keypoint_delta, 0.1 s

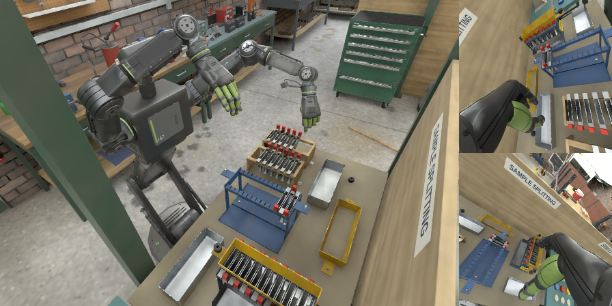R -38 399 680, 0 100 0, 77 0 -64, 96, tips 15 -12 123, 21 106 124, 4 106 125, -13 107 122, -28 104 102. L 306 681 924, 9 99 9, 5 -10 99, 14, tips 15 -26 125, 15 -68 126, 6 -43 74, -10 -40 66, -21 -39 60. Base. Camera 1024, -3 67 75, 100 5 0

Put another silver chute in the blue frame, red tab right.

R500500500500500500500500500t500500500 L502487542506498513507501504t500500500i500500500m500500500r500500500l500500500 B500500500
